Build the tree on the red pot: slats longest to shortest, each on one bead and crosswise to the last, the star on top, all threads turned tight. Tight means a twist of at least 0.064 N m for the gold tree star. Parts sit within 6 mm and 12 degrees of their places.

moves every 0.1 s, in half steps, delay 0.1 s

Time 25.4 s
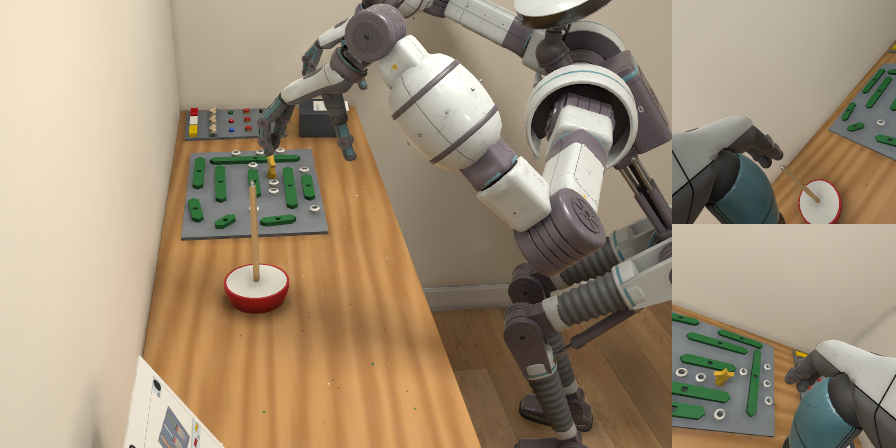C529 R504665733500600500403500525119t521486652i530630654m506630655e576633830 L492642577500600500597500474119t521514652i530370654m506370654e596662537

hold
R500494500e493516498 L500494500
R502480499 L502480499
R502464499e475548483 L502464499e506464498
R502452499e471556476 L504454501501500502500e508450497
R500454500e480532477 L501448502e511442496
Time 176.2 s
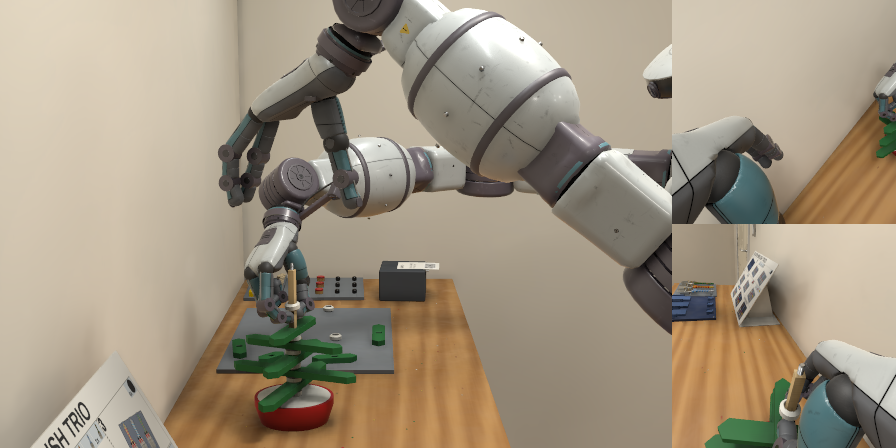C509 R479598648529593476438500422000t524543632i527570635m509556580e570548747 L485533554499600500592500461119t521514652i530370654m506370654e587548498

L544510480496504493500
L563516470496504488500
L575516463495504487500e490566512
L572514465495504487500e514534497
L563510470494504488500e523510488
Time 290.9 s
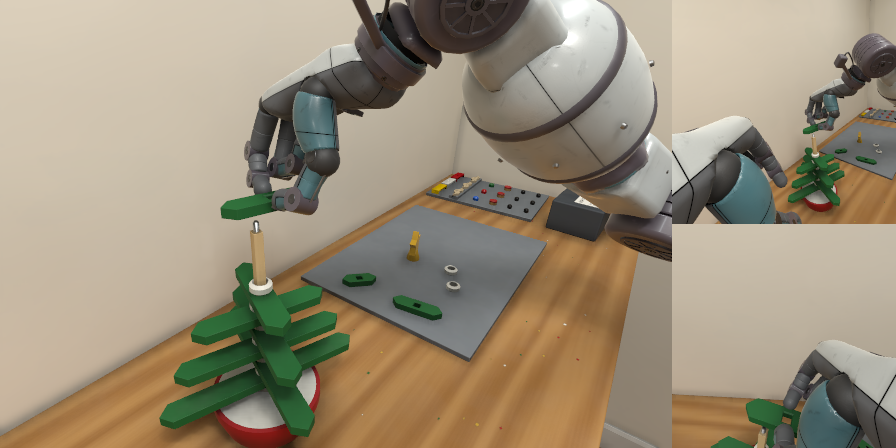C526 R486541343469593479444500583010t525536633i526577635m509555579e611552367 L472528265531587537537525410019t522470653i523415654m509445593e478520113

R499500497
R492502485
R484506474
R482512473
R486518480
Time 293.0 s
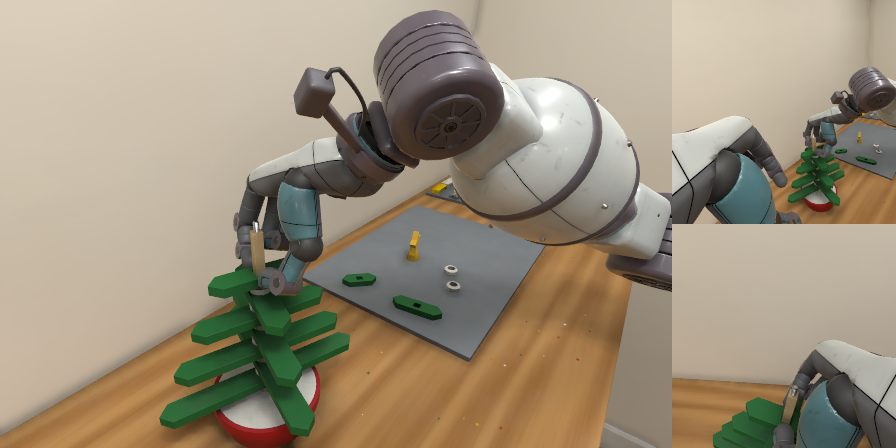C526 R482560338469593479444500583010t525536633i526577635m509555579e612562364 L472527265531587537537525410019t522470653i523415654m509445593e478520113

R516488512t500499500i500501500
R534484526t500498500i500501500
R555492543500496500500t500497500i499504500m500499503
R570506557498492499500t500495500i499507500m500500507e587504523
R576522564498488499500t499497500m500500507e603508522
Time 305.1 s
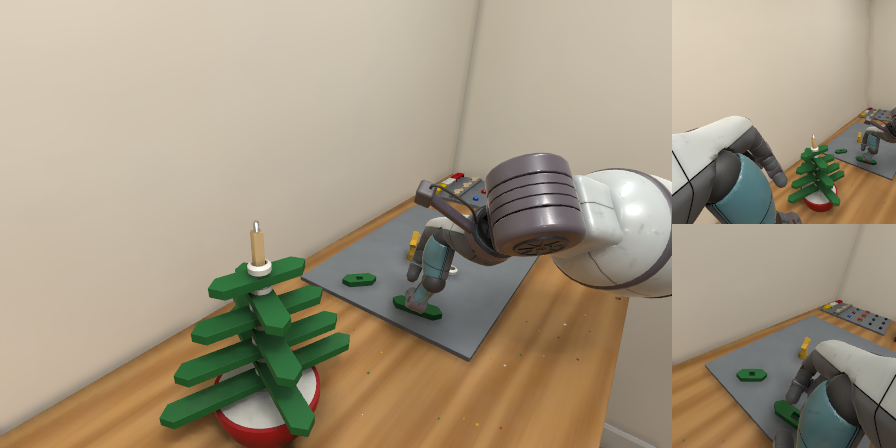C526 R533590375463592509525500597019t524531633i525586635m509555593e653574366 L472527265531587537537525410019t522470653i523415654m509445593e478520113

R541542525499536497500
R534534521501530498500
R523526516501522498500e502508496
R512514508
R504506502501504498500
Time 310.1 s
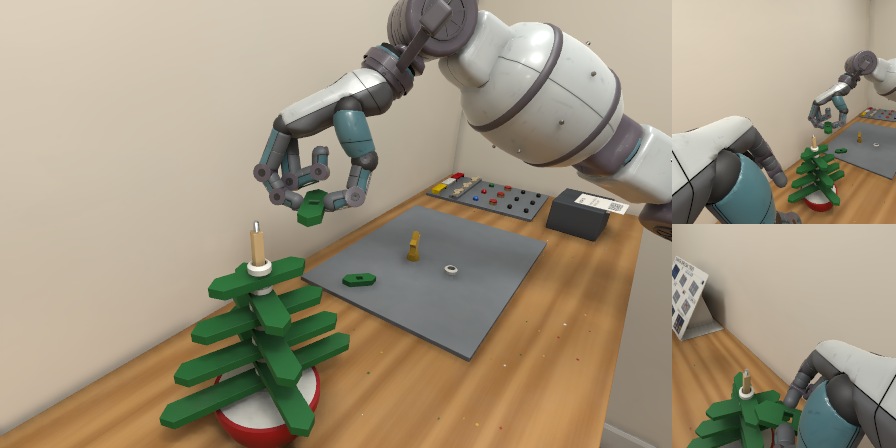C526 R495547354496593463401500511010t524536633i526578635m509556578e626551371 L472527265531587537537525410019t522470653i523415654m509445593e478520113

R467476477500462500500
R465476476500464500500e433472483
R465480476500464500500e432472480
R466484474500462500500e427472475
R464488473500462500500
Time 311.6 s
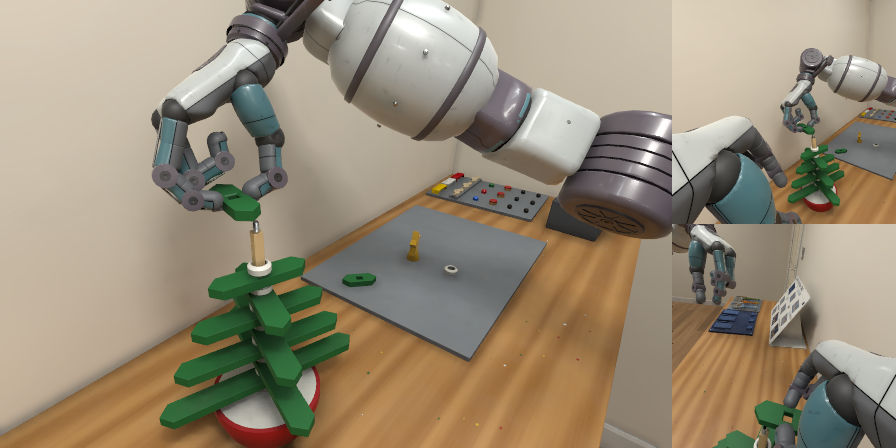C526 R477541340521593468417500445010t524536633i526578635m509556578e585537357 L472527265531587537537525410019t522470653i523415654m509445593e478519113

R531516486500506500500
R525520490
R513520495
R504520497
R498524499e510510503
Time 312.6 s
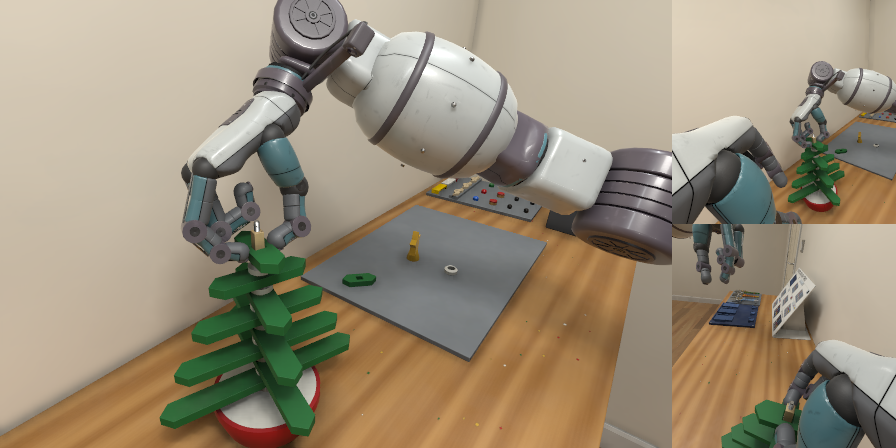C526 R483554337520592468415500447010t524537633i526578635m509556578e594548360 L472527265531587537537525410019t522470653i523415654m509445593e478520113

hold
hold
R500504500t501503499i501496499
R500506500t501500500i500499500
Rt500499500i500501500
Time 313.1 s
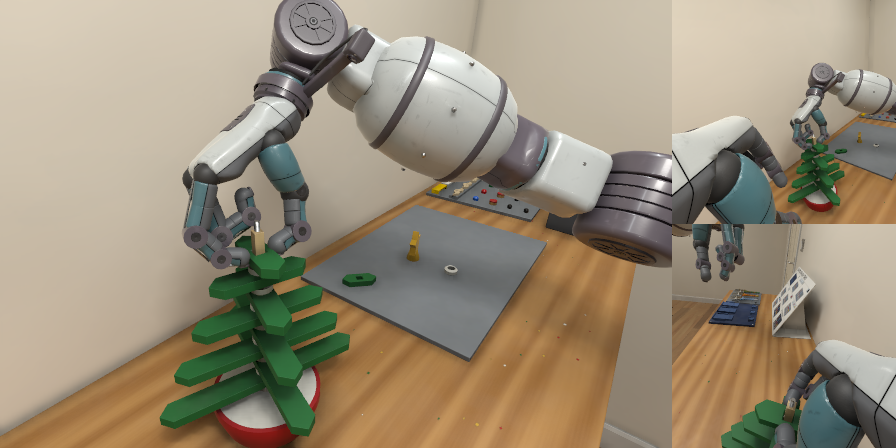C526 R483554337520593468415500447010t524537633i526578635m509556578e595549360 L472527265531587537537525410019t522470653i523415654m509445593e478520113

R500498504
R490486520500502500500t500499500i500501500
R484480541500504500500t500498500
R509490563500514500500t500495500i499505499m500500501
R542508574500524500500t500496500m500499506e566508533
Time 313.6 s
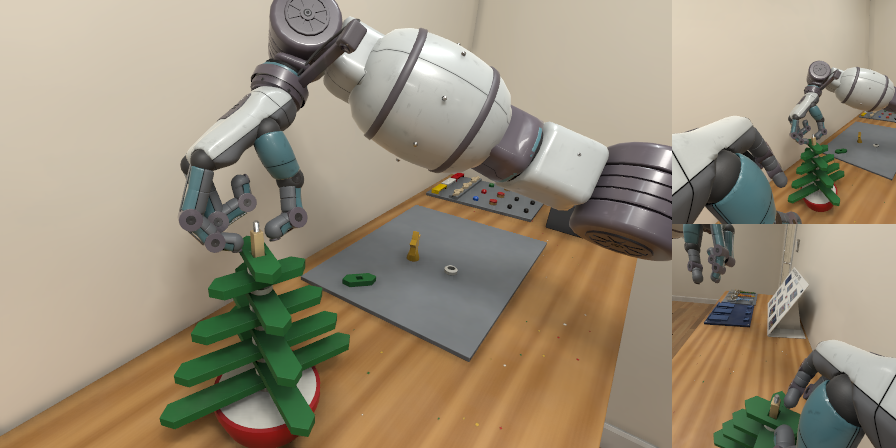C526 R482552345519592467413501451015t524533633i526581635m509556578e594546361 L472528265532587537537525410019t522470653i523415654m509445593e478520113

R569524578499532502500m500499507
R581530575499534502500i500502501m500500507
R584534570500534500500m500500507
R581532567500534500500m500500506e617528529
R580534568500534500500m500499505
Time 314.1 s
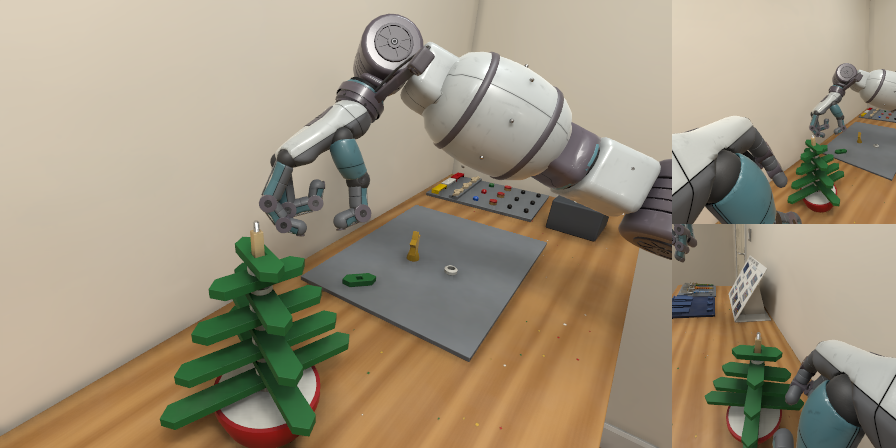C526 R500559363509592463403500477019t524531633i526586635m509555588e617553369 L472527265531587537537525410019t522470653i523415654m509445593e478520113

R582534569500536500500m500499503
R582532569500536500500
R582534569500534500500
R582534569500534500500e607508499
R581538567501534498500e605504496
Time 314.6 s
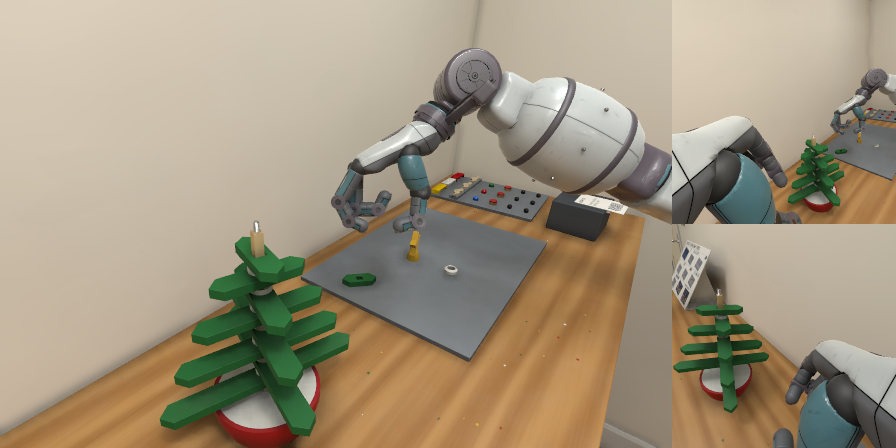C526 R523569383495592462401500513019t524531633i526586635m509554592e654560372 L472527265532587537537525410019t522470653i523415654m509445593e478520113

R581538567501534498500e602502492
R580542564500534500500
R579544566500534500500
R577548565500534500500
R576552562500534500500
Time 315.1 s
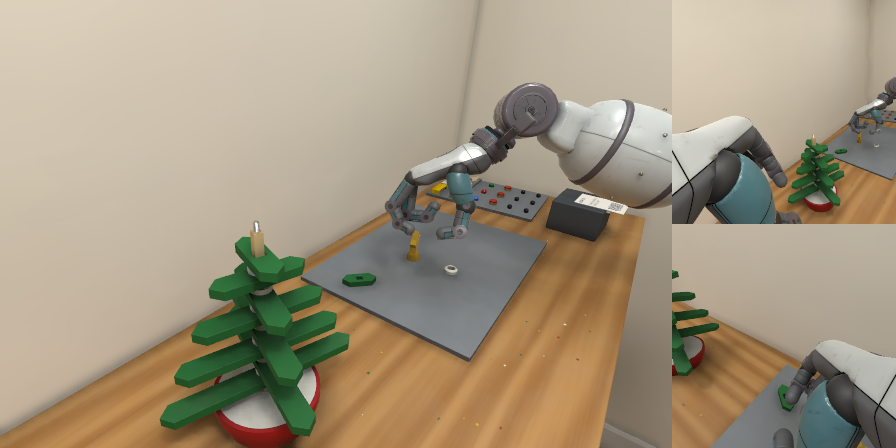C526 R543579399485592465409500541019t524531633i526586635m509554592e675560369 L472527265532587537537525410019t522470653i523415654m509445593e478520113

R573556560501532498500
R570560557501532498500e571492479
R564562551502530501500e563490480
R551554541502524501500
R535544528501516498500
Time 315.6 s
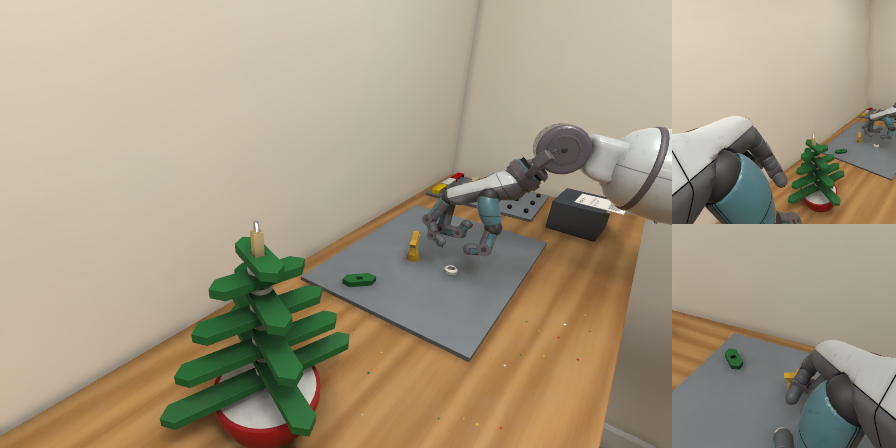C526 R561594414475592471425500566019t524531633i526586635m509554592e695560363 L472527265532587537537525410019t522470653i523415654m509445593e478520113

R517524515501508498500
hold
hold
R501500498
hold
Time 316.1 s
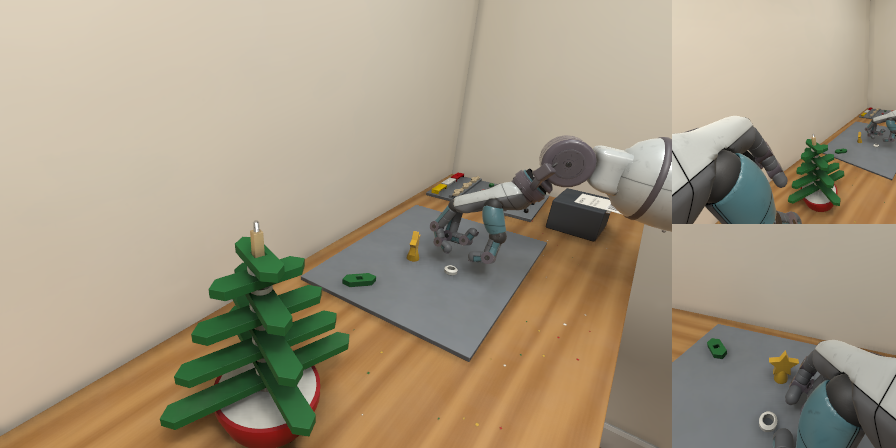C526 R564599417474593473428500570019t524531633i526586635m509554592e699560361 L472527265532587537537525410019t522470653i523415654m509445593e478520113

hold
R486512493t500503501i500496500
R472524484502502501500t500505501i500495500
R473530482t500504500i500495500
R484526488501500503500t500503500i501495500
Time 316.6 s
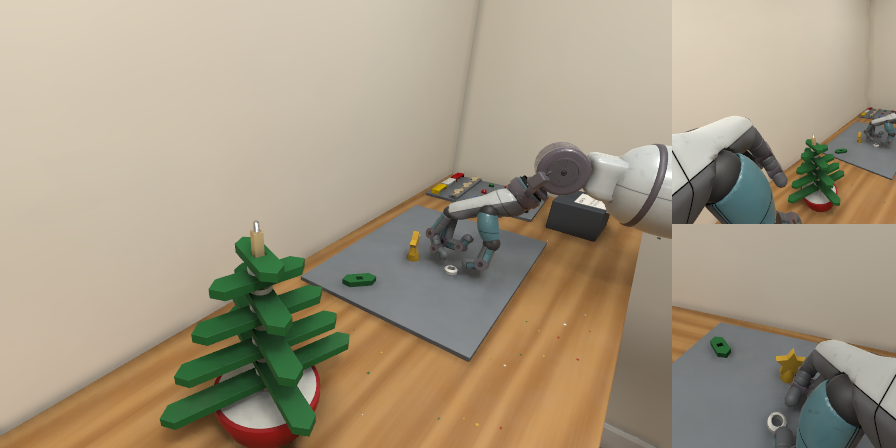C526 R560602415474593473429500570013t524534634i526582635m509554592e697561361 L472527265531587537537525410019t522470653i523415654m509445593e478520113

R493514492501500503500i501495500
R499506497t500501500i501495500
Rt500502500i501495500
Rt500498500i500499500
Rt500501499i500499499m500500499
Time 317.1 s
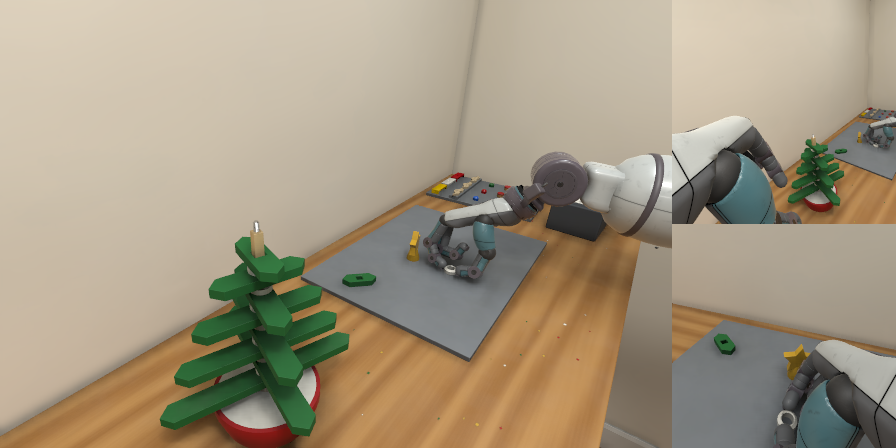C526 R559605414473593474429499570008t524536634i527575636m509554592e697563361 L472527265531587537537525410019t522470653i523415654m509445593e478520113

Rt500502498i500498498m500500496
Rt500504499i500497499
Rm500500496
Rm500500496
Rt500502499m500500496
hold
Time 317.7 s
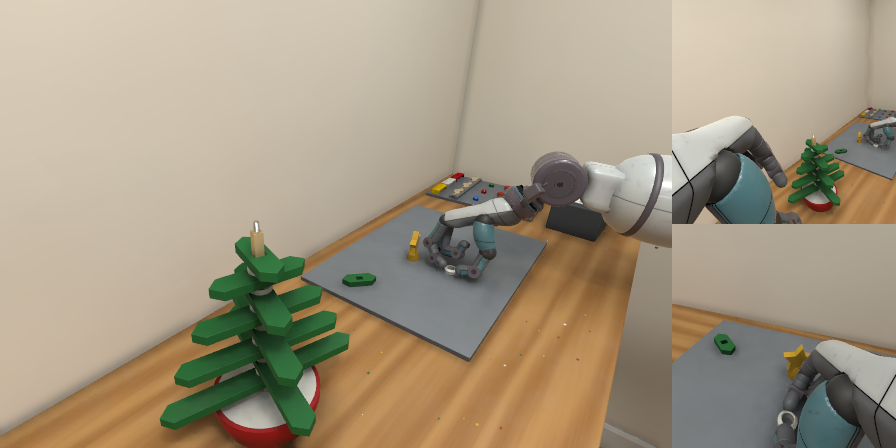C526 R559605414473593474429499570008t524537633i526575635m509554587e697563361 L472527265531587537537525410019t522470653i523415654m509445593e478520113

hold
hold
hold
R500494500
R500486500
R500478500
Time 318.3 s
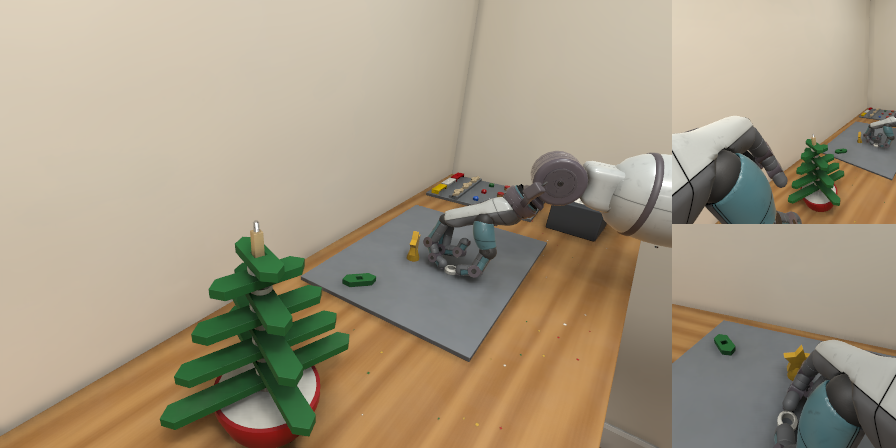C526 R559604414473593474429499570008t524536633i526575636m509554585e697563361 L472527265531587537537525410019t522470653i523415654m509445593e478520113

R500478500
R500486500
hold
hold
R491482491
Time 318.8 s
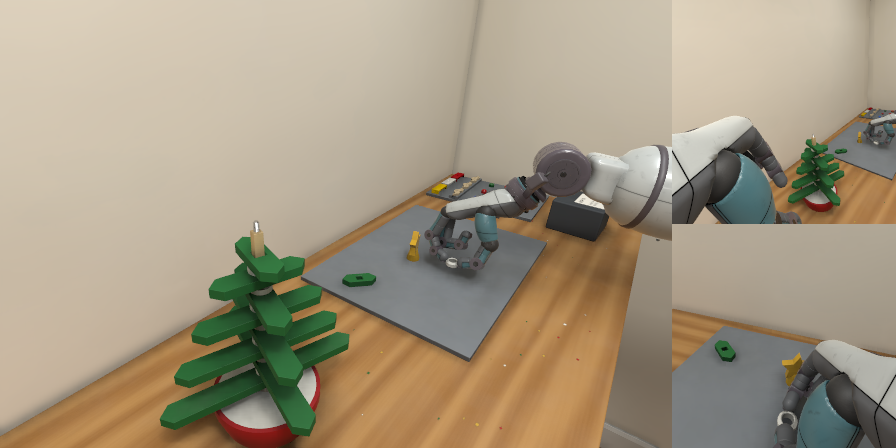C526 R559600414473593474429499570008t524536633i526575636m509554585e697562361 L472527265531587537537525410019t522470653i523415654m509445593e478520113

R480460481500498500500
R465442467500496500500
R451436454500494500500e467488517
R443432448500492500500
R443430448500492500500
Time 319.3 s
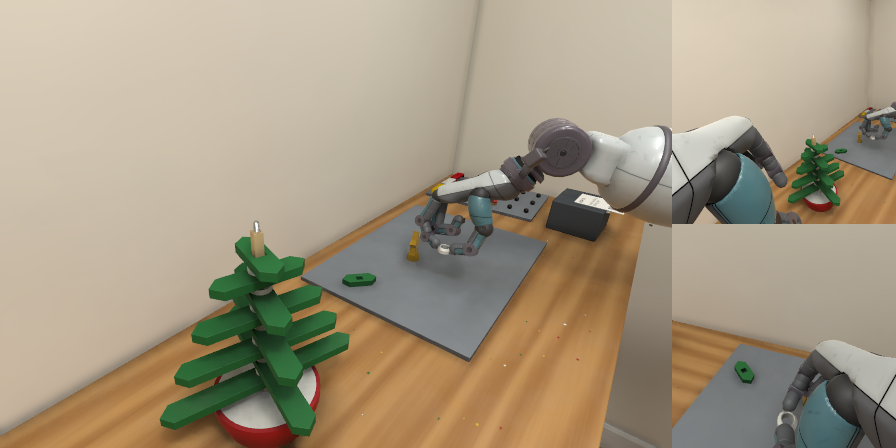C526 R551588406473593473426498568008t524536633i526575636m509554585e692560364 L472527265531587537537525410019t522470653i523415654m509445593e478520113

R443428448500494500500
R444428446498494499500
R444430446498492499500t501504499i501496498
R444430446500492500500m500501498
R444432446500492500500
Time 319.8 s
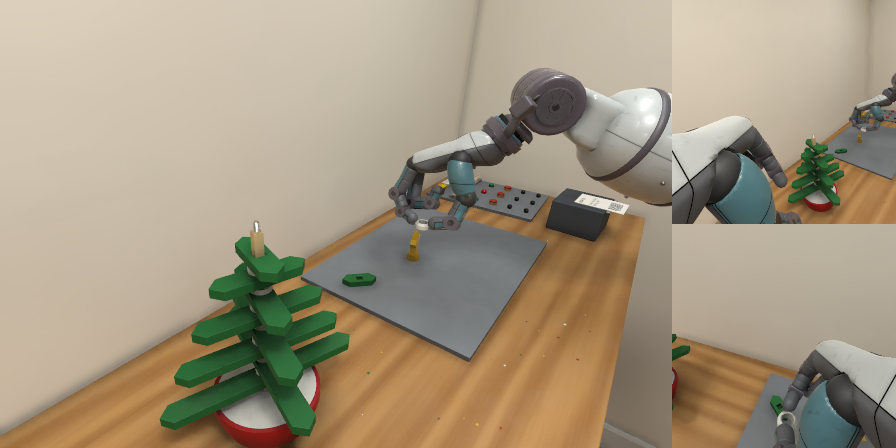C526 R536569391476593471422499563008t524536633i527575635m509554584e678559369 L472527265531587537537525410019t522470653i523415654m509445593e478520113

R442432445500494500500t500503499i500497499m500500499e431478517
R439436443500494500500m500500501e428476516
R436440440500492500500e422478513
R435446437500492500500m500500502
R433452436500494500500
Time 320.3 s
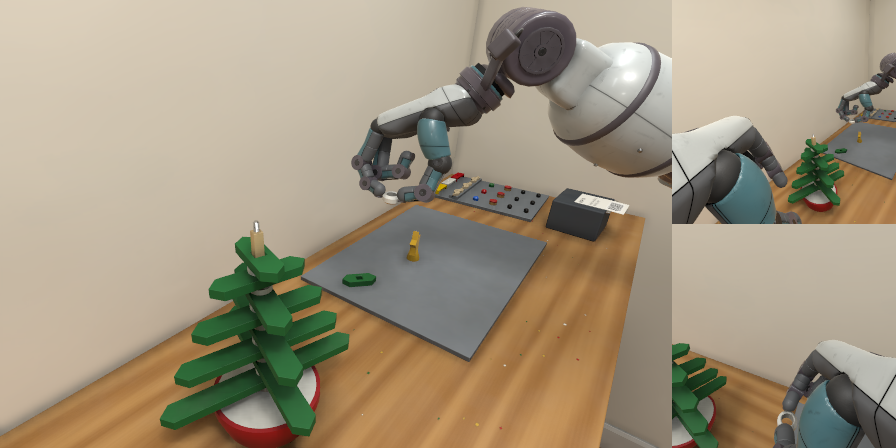C526 R519551376478593470418499558008t524537633i526575636m509555584e659554373 L472527265531587537537525410019t522470653i523415654m509445593e478520113

R430458434500494500500
R429464432500494500500
R428472429500494500500
R428478429500494500500e419484492
R427488431500494500500e421484488
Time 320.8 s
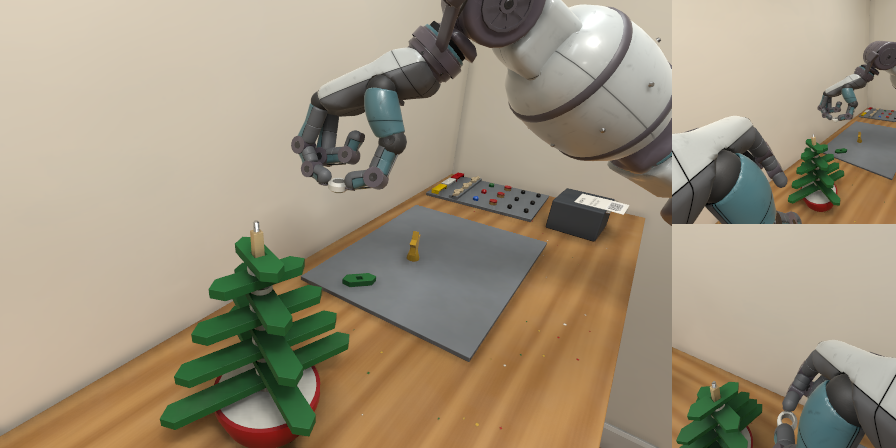C526 R498541355480593468415500552008t524537633i526575636m509555585e631549373 L472527265531587537537525410019t522470653i523415654m509445593e478520113

R430492434500494500500e425488485
R443500443500496500500
R459500460499496502500
R478502480
hold
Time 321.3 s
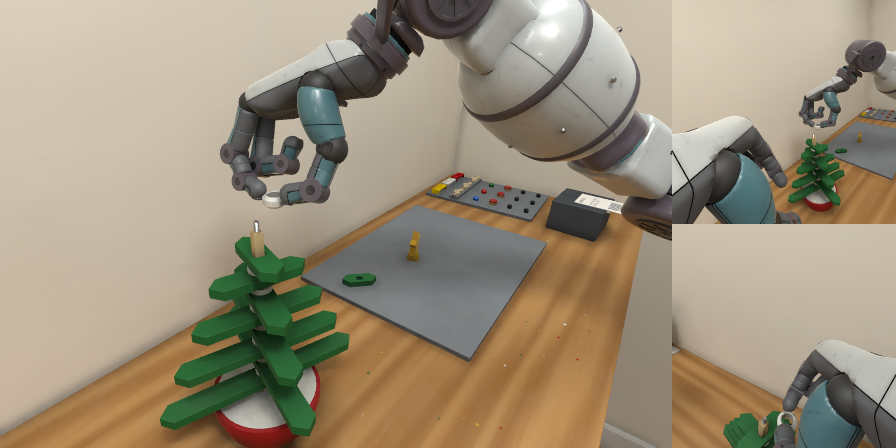C526 R485541343482593467413500549008t524537633i526575636m509555585e617547370 L472528265532587537537525410019t522470653i523415654m509445593e478520113

hold
hold
R491504482
R482508469
R485518472
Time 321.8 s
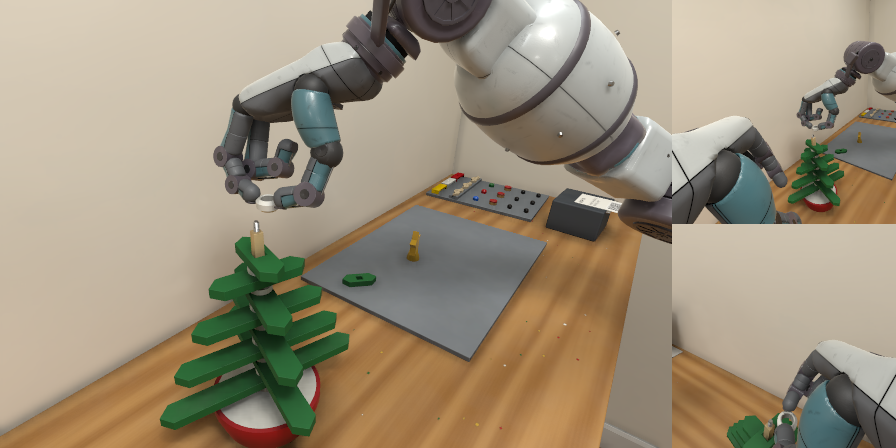C526 R484541340481592467413500549008t524537633i526575636m509555585e616548369 L472527265531587537537525410019t522470653i523415654m509445593e478520113

R492524485
R497524496
R500522500
R500528500
R500534500
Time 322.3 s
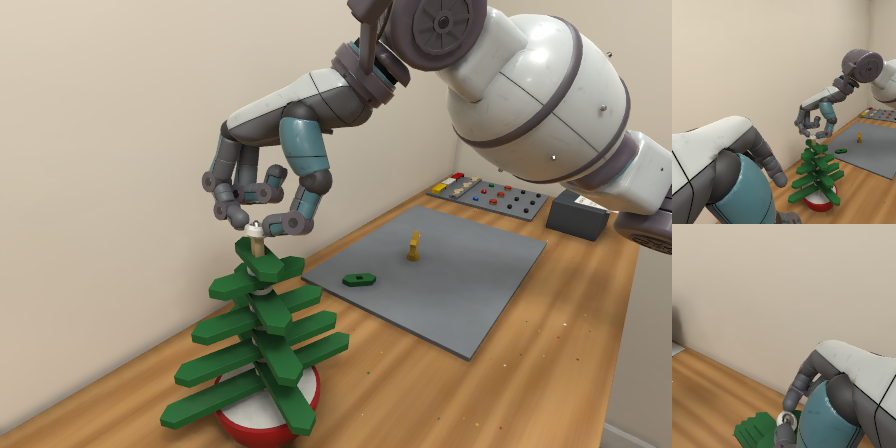C526 R482548338481592467413500549008t524537633i526575636m509555585e615552368 L472527265531587537537525410019t522470653i523415654m509445593e478520113

R500524500
hold
hold
hold
hold
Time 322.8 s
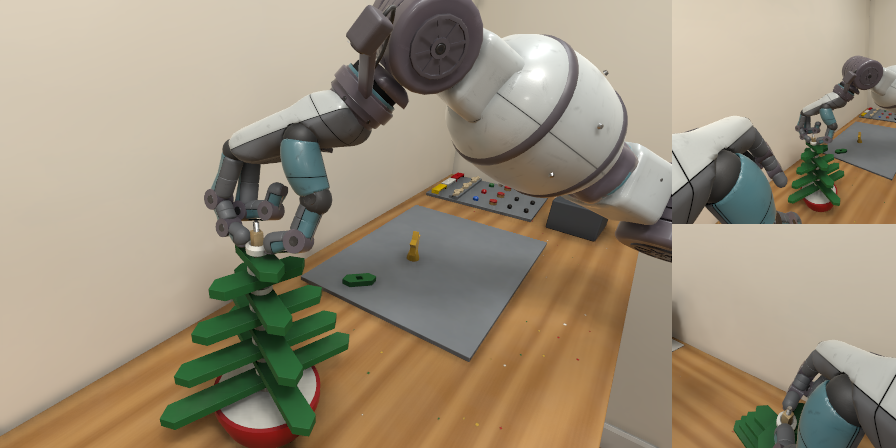C526 R482551338481592467413500549008t524537633i526575636m509555585e616554368 L472527265531587537537525410019t522470653i523415654m509445593e478520113

R500502500t500501500i500498499
R500504500t500501500i500499500
R500502500t500499500i500501500
R501498503
R510490521t500498500i500502500e513486509
R522486542500502500500t500498500i500504500m500500501
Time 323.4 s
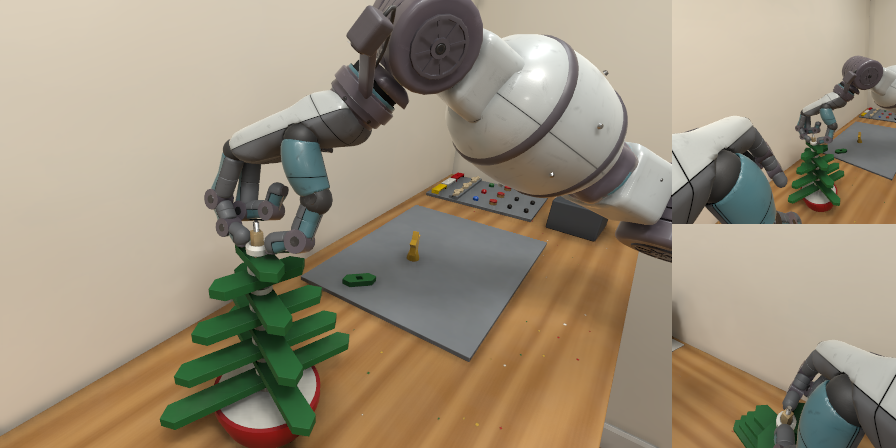C526 R482551338482593467413500549009t524536633i526576636m509555585e616554368 L472527265531587537537525410019t522470653i523415654m509445593e478520113

R536498562500512500500t500495500i499507500m500500504
R547522577500522500500t500494500i499509499m500500506
R549544582500530500500t500496500m500500506
R547556581500534500500t500499500
R546562578500536500500t500501500i500501500e567522504
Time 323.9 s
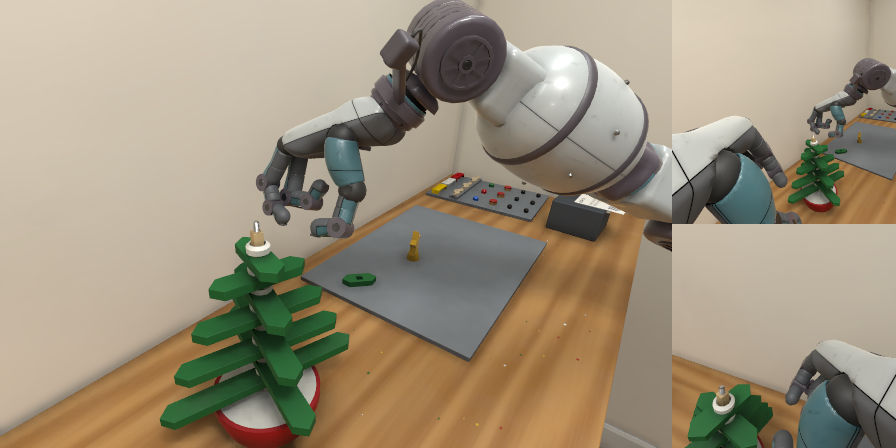C526 R493556357476592470423500563020t524530633i525586635m509554591e629555371 L472527265531587537537525410019t522470653i523415654m509445593e478520113

R547562577501534498500
R547562577503534499500
R545566576503534499500
R543568575500534500500
R542568574500532500500e543522494
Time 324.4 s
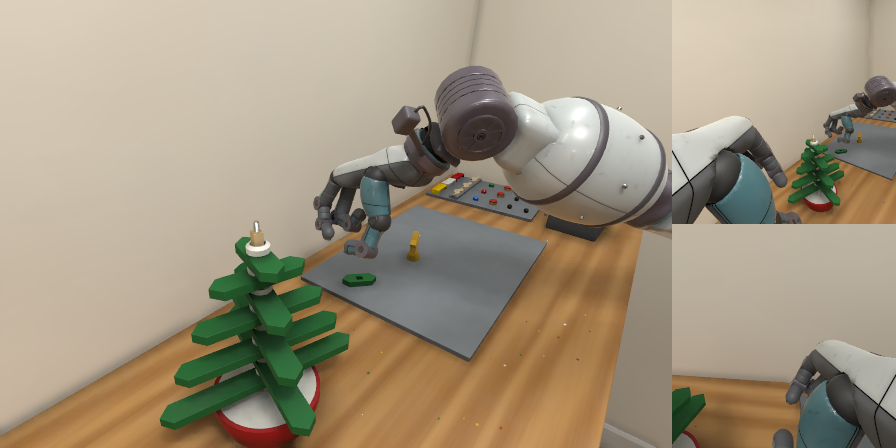C526 R506575380467592480449500586019t524531633i526586635m509555592e647564370 L472527265531587537537525410019t522470653i523415654m509445593e478520113

R543570572503532499500e543518494
R543570570503532499500
R542572569501532498500
R539570566501530498500
R530558553502524501500
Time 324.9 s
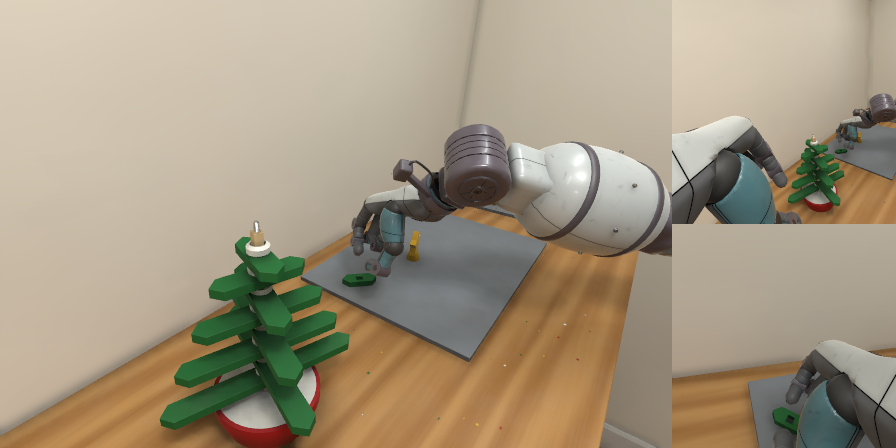C526 R517592398464593489474501596019t524531633i526586635m509555592e656568368 L472527265531587537537525410019t522470653i523415654m509445593e478520113

R522542537502516501500
R513522520501508498500
R504508506
Re501494503
hold
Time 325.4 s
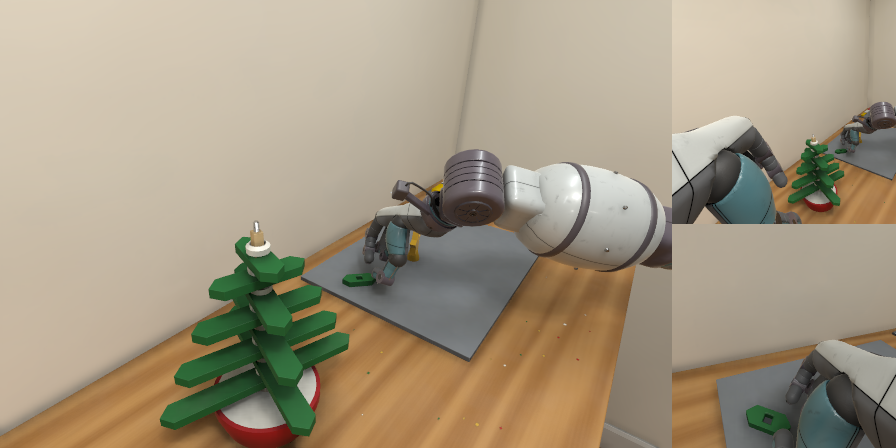C526 R521599405463593493483500599019t524531633i526586635m509555592e658572367 L472527265531587537537525410019t522470653i523415654m509445593e478520113

hold
R484512501t500502500i500499500
R470522501502502501500t500505500i500495500
R469526500
R477524497i500495500
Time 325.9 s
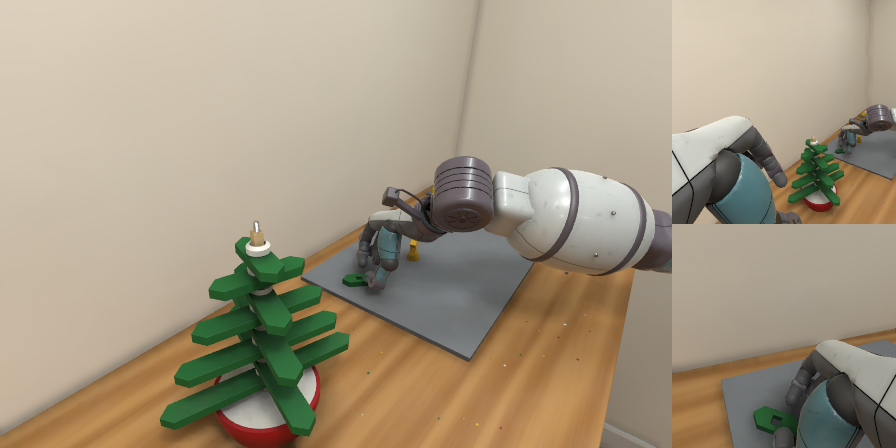C526 R517602405463593494484500599015t524533633i526583635m509555592e656572367 L472527265531587537537525410019t522470653i523415654m509445593e478520113

R490516497501500503500i500495500
Rt500501500i501495500
Rt500498500i500500501
Rt500500499i500499499
Rt501504498i501496498m500500496
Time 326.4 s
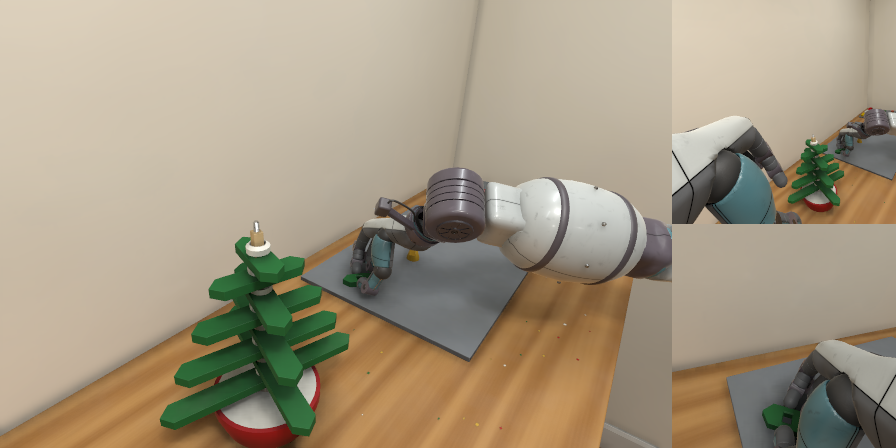C526 R515605405462592495484499599012t524534633i526579636m509555592e653575366 L472527265531587537537525410019t522470653i523415654m509445593e478520113

Rt501506498i501494497
Rm500500496
R500496500t501507498i501493498m500500496
R497476496m500500496
R494450490500498500500t500507498m500500496
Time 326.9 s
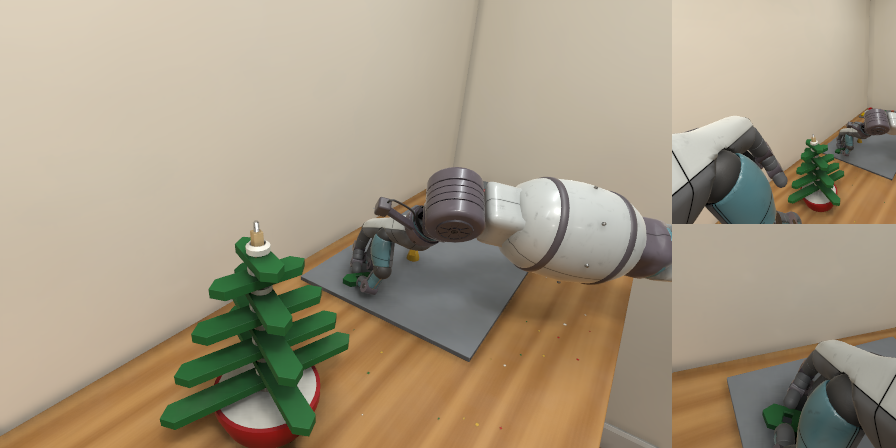C526 R515604405462592495484499599009t524536633i526577635m509555586e653575366 L472527265531587537537525410019t522470653i523415654m509445593e478520113

R484430470501492498500t500508498i501492497m500500496e485472513
R475424447501488498500m500500496e475468514
R468418433498486499500m500500496e470470512
R467418430498486499500e464474509
R468416433498484499500m500501498e460472509
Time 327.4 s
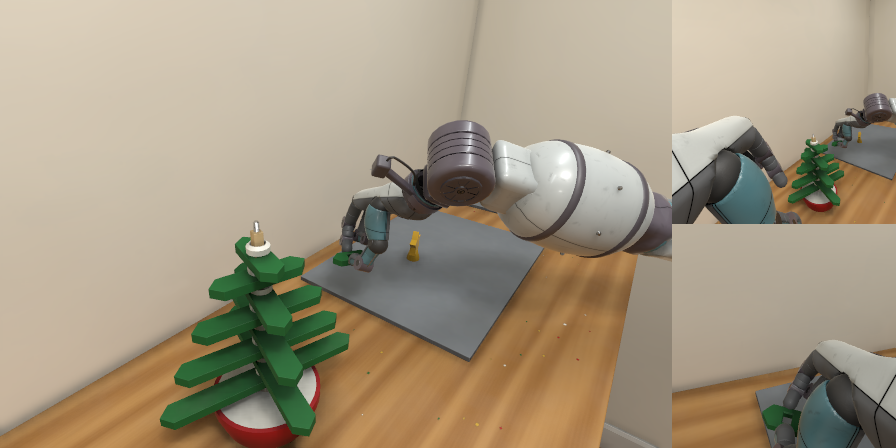C526 R508582391463592491474499597009t524537633i526577636m509555580e646567369 L472527265531587537537525410019t522470653i523415654m509445593e478520113

R467420430498484499500e456470507
R466418432498484499500e454468507
R466418432500484500500e451470505
R467420430500484500500e447470503
R466422428498484499500e441462502
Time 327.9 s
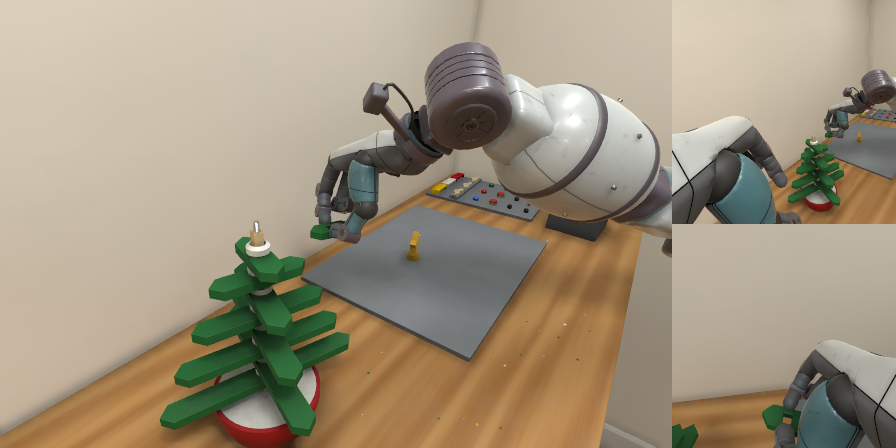C526 R500563374464592487462499592009t524537633i526577636m509556579e637561370 L472528265532587537537525410019t522470653i523415654m509445593e478520113

R465424427498486499500e440462500
R464428424498484499500e437464496
R461434421500484500500e436466493
R462446419500486500500e436470489
R467468430498488499500
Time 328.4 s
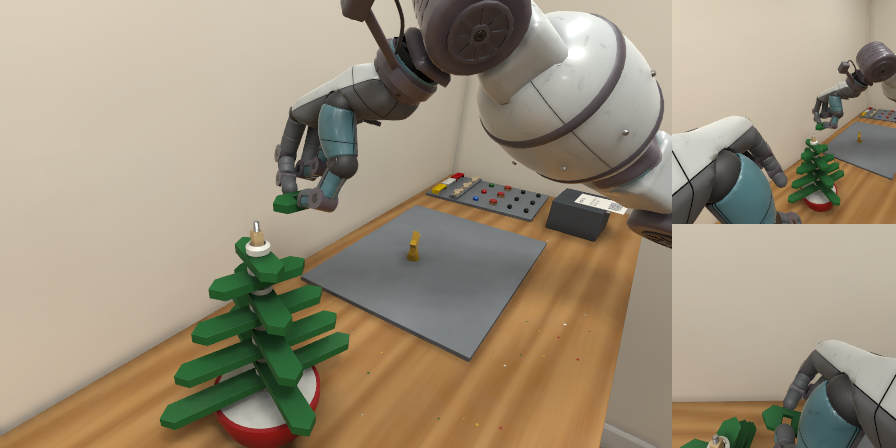C526 R490544353467593481449499586009t524537633i526577636m509556579e621551370 L472528265531587537537525410019t522470653i523415654m509445593e478520113

R475486447498490499500
R485498471
hold
hold
hold
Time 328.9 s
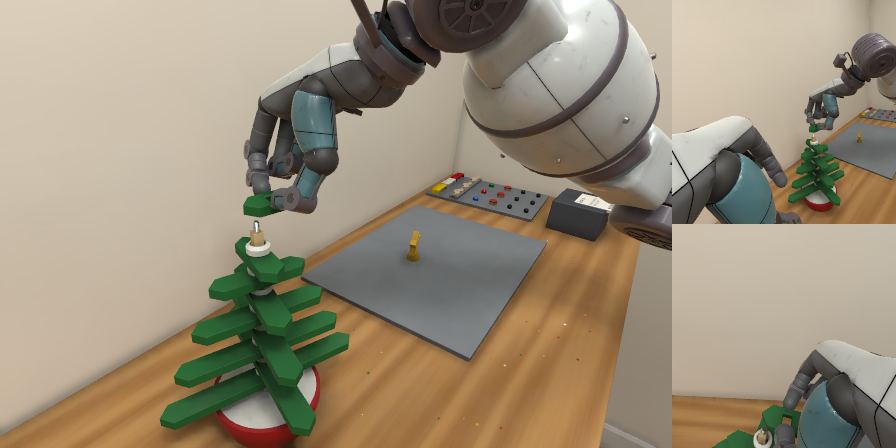C526 R486541343469593479445500583009t524537633i526577636m509556579e612549368 L472528265532587537537525410019t522470653i523415654m509445593e478519113

R494502486498502504500
R485506471496504507500
R484512470495504506500
R488518479496504505500
R495520488498502504500
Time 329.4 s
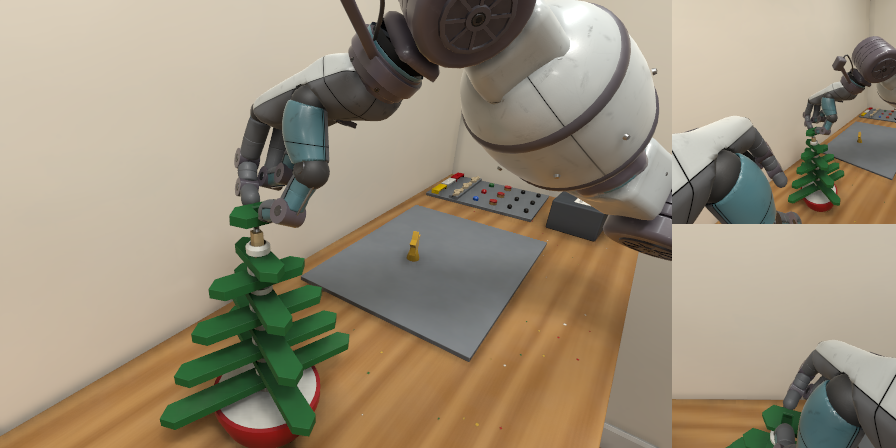C526 R483543338464591477447500585009t524537633i526577636m509556579e609552366 L472527265531587537537525410019t522470653i523415654m509445593e478519113

R497520496
R500518500
R500520500
R500514500
hold
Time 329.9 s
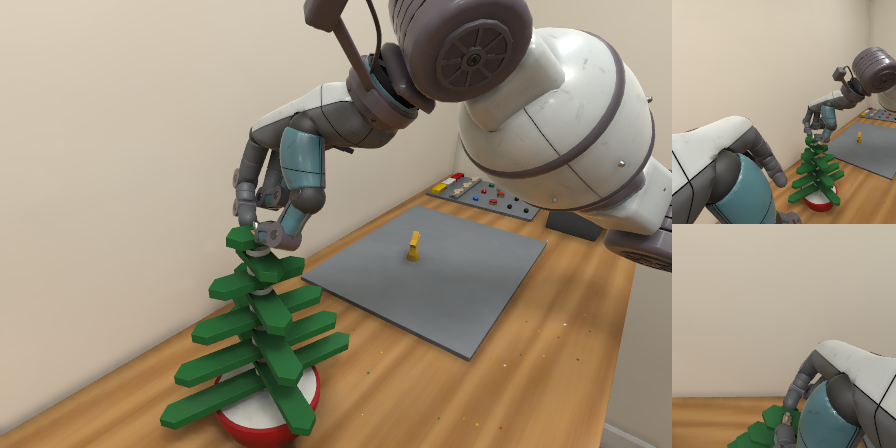C526 R482548337464590477447500585009t524537633i526577636m509556579e610555365 L472527265531587537537525410019t522470653i523415654m509445593e478519113

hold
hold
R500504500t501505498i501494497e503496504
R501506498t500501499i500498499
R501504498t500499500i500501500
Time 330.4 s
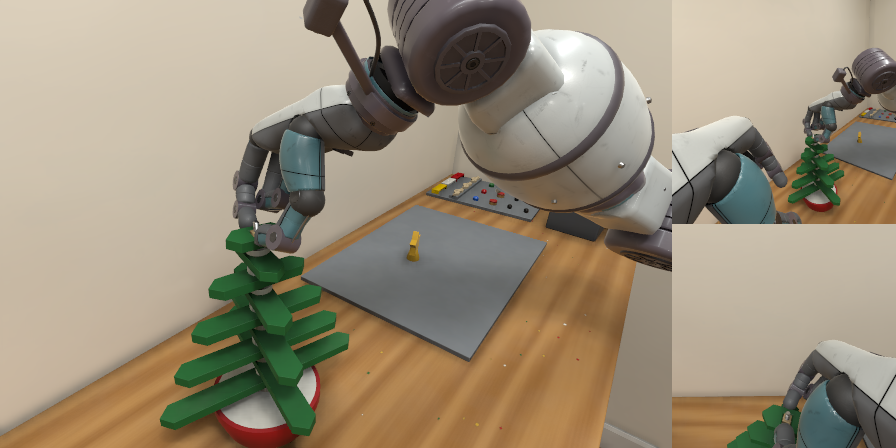C526 R482548337463590477447500585009t525537633i526577636m509556579e611555366 L472528265531587537537525410019t522470653i523415654m509445593e478520113

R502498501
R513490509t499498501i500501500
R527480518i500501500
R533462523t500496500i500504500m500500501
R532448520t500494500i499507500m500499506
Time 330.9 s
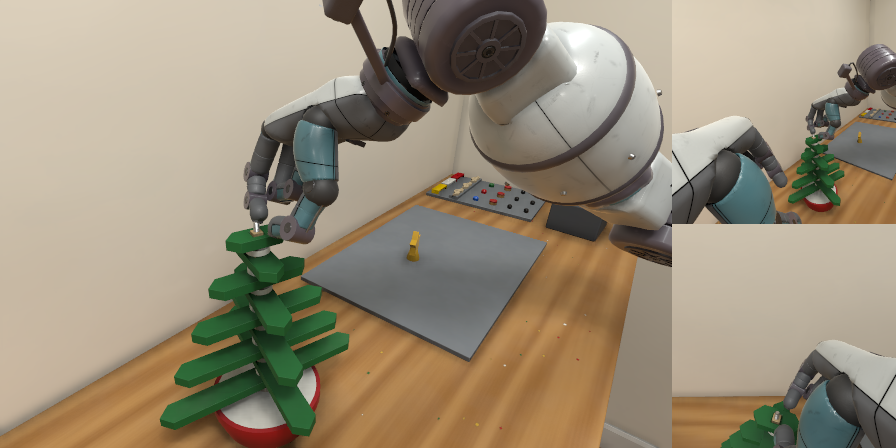C526 R486545340463590477447500585012t524535634i526579636m509556579e613555367 L472527265532587537537525410019t522470653i523415654m509445593e478520113

R524446514t500496500m500498509
R515458510i499503499m500498509e507474508
R506478505m500500507e504480506
Rm500501505
hold
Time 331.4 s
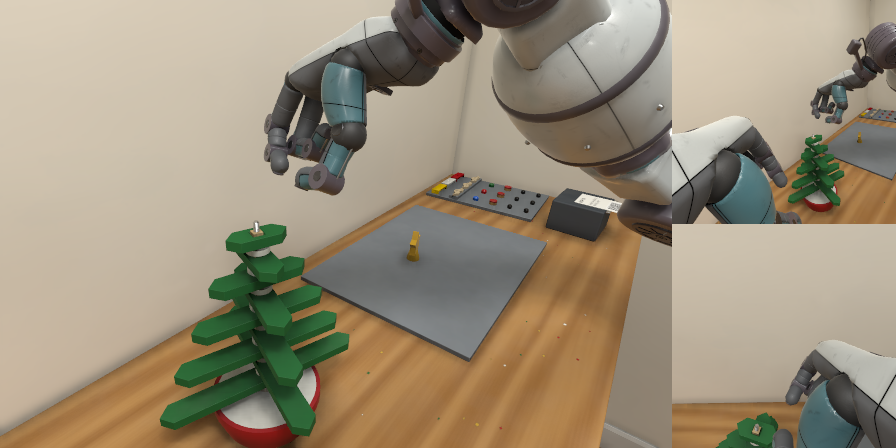C526 R491535343463590477447500585019t524531634i525585635m509554590e616548369 L472528265531587537537525410019t522470653i523415654m509445593e478520113

hold
hold
Rt500497505i499505507m499500506
Rt500486515i500519517m498504525
Rt500473519i501534518m497530551
Rt502466514i503533511m498558553
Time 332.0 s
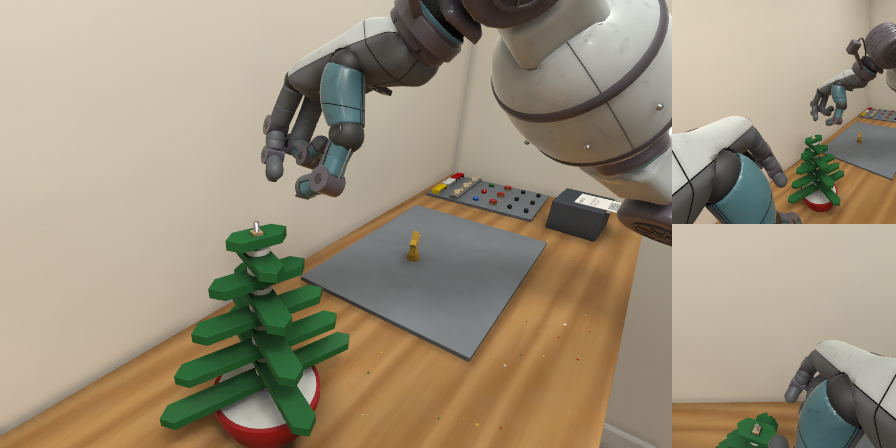C526 R491535343463590477447500585045t524517648i525606652m507559620e616548369 L472527265531587537537525410019t522470653i523415654m509445593e478520113

Rt499470504i503523502m499569535
Rt497482499i504510499m500540513
Ri503504499m500523500
hold
R503502504t499504501i501499501m500501499
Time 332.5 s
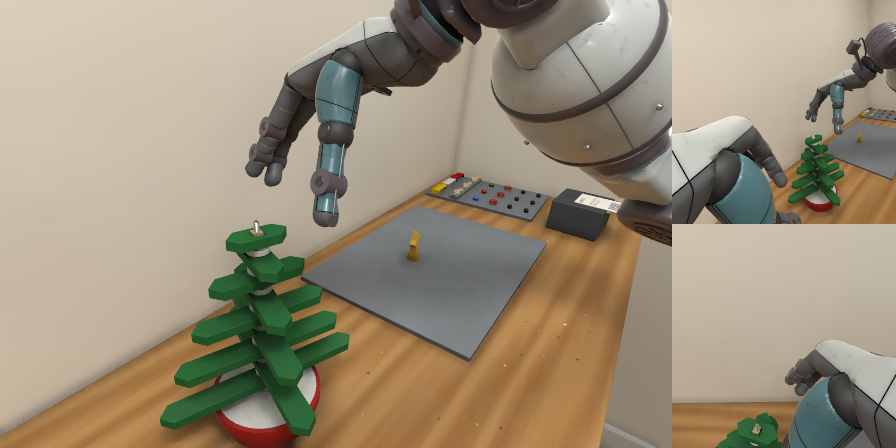C526 R491535343463590477447500585119t522487652i529629654m506626655e616548369 L472527265531587537537525410019t522470653i523415654m509445593e478520113

R511508519501496498500t500507501i500495501m500493500
R523518540503492495500t500510501i500491501m500489500
R536526562504488493500t500511500i500491500m500489500
R546534578506484492500t500511500i500493499m500490500
R552538586507484490500t499511500i500493499m500490500e575504515
